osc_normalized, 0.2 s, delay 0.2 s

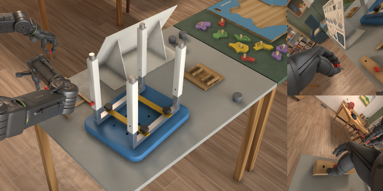R 553 127 81, -3 4 -100, 70 71 0, 46, tips 13 10 105, 20 69 106, 5 69 105, -8 34 55, -18 33 50. L 691 159 162, 1 0 -100, -93 38 -1, 8, tips 13 -27 104, 20 -46 105, 5 -49 105, -9 -36 47, -18 -35 43. Base. Camera -378 -938 1203, 65 38 -66, 51 -86 1

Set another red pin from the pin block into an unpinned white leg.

[0.015, -0.007, 0.008, -0.004, -0.012, -0.015, -0.15, 0.000, 0.000, 0.000, 0.000, 0.000, 0.000, 0.000, 0.000, 0.000, 0.000, 0.000, 0.000, 0.000, 0.000, 0.000, 0.000, 0.000, 0.000, 0.000, 0.000, 0.000, 1.00, 0.000, 0.000, 0.000, 0.000, 0.000, 0.000, 0.000, 0.000, 0.000, 0.000, 0.000, 0.000, 0.000, 0.000, 0.000, 0.000, 0.000, 0.000]
